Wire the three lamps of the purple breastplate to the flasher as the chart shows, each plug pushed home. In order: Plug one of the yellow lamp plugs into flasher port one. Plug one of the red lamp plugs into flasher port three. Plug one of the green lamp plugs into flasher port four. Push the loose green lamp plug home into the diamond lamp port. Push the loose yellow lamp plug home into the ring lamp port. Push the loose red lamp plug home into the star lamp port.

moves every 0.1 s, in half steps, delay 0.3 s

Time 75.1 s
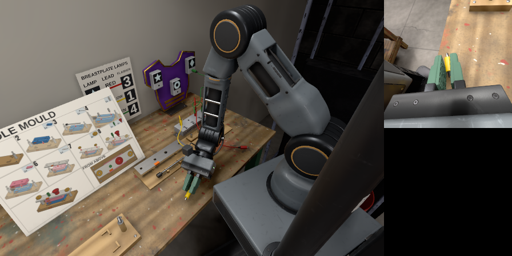C540 R492635345452550428417500555011e530527369

R491442582500542502500
R492448590500542500500
R494454594500542500500
R495460598500540500500
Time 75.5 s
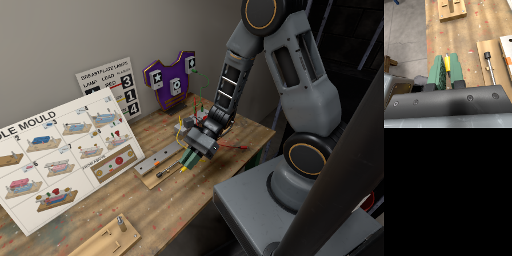C540 R490622359434550444435500576011e544517363

R494464602500540500500
R496470604500540500500
R496476604502540500500
R496480606502540500500
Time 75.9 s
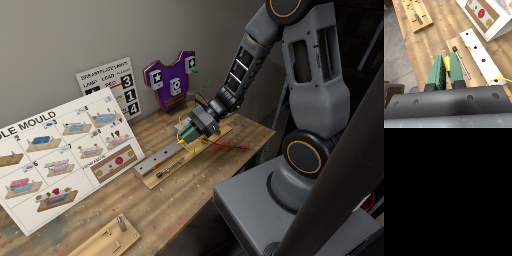C540 R489611383419550469464500593011e552514361

R498486609500540500500
R499492611500540500500
R497498611502540498500
R497504611502540498500
